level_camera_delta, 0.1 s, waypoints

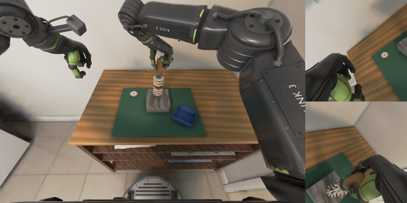R 33 275 453, 0 100 0, 92 0 39, 25, tips 14 26 125, 24 66 126, 6 66 125, -10 40 66, -22 39 59. L -238 239 350, -1 100 0, 0 0 -100, 18, tips 17 -24 106, 17 -70 107, 6 -44 74, -10 -40 66, -22 -40 59. Base. Head 0 49. Camera 1349, 0 75 66, 100 0 0

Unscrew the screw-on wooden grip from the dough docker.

R501501501500507500486t501512497i499492498m500496498r500501498l500501499 L501500500500500499501t499501501i500500500m500500499r500500500l500500500 B500500500 E505496
